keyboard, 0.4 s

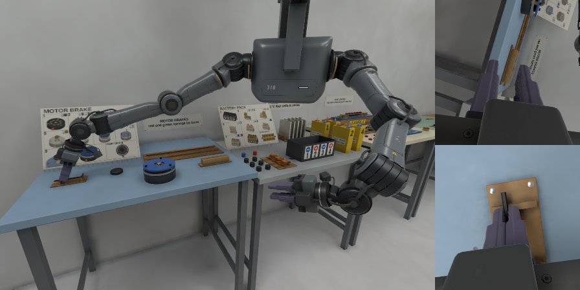R -612 372 733, -39 91 -17, -41 0 91, 5. L 177 329 558, -78 26 57, -21 -97 15, 23. Base. Camera 1238, 0 31 95, 100 0 0

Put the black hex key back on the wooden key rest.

R> z13
